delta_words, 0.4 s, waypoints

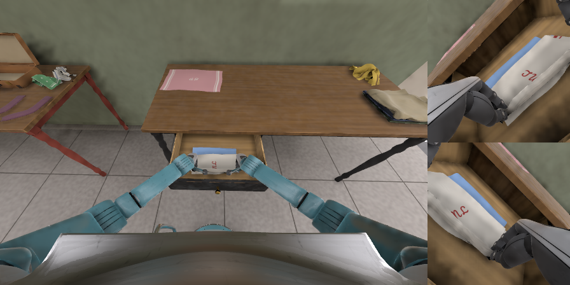R 132 705 324, 0 99 -10, 2 10 99, 0, tips 16 41 123, 22 50 126, 6 41 121. L -103 706 327, 0 99 -11, -1 -11 -99, 0, tips 13 -37 125, 22 -48 125, 5 -48 125. Base. Head 0 55. Camera 1399, 0 82 57, 100 0 0

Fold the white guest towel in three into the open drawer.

R down 6 near 8 tipnear 4t505534481i496473485m500496497 L left 2 down 6 near 8 tipnear 4t507461480i495525485m501512493
